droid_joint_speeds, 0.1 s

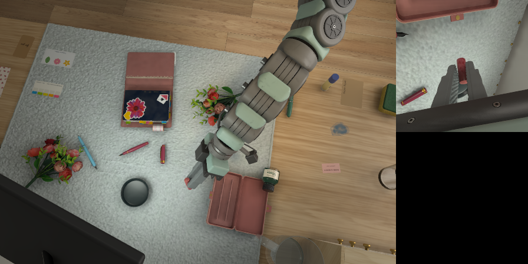R joints 24 -3 -29 24 -66 -14 59, 605 -65 90, 52 -38 -76, 85 24 47, 15. Torso joints 498. Base. Camera 684 -30 891, -26 -6 -96, -19 98 -1

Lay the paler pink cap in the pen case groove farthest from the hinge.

[-0.18, 0.00, 0.02, 0.00, -0.01, -0.01, 1.81, 0.91, 0.008, 0.000, 0.000, 0.00]
